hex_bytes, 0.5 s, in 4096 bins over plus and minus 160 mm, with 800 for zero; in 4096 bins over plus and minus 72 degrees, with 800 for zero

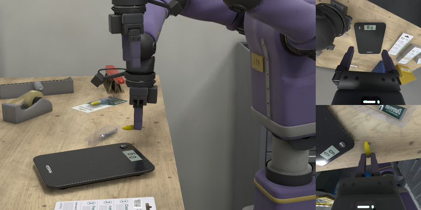R -49 375 1130, -5 100 0, 3 0 100, 11. L -56 202 1026, 0 100 0, 26 0 -96, 68. Camera 427, 0 28 96, 100 1 0

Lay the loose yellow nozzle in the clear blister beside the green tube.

A897B981B81F73DD6CDA27FE804801800800800000
